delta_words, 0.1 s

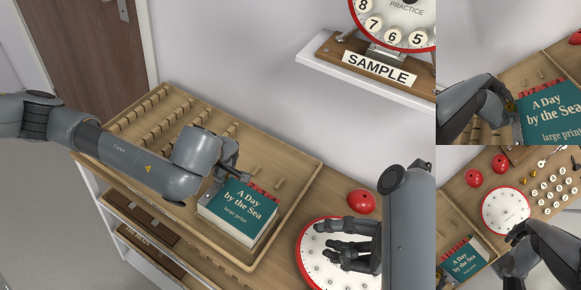R 210 560 269, -78 52 34, 48 85 -22, 45, tips 17 16 123, 26 78 125, 6 78 124, -13 40 66. L 28 623 457, 0 100 0, -37 0 -93, 22, tips 17 -27 123, 25 -65 124, 6 -66 125, -13 -41 67. Base. Camera 727, 2 75 66, 100 -2 0

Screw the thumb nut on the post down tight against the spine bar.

R right 0 tipaway 0 open 1t500500500i500500500m500500500r500500500 L left 1 near 1 ccw 1 close 4t500498500i500499500m500501500r500500500 B500500500
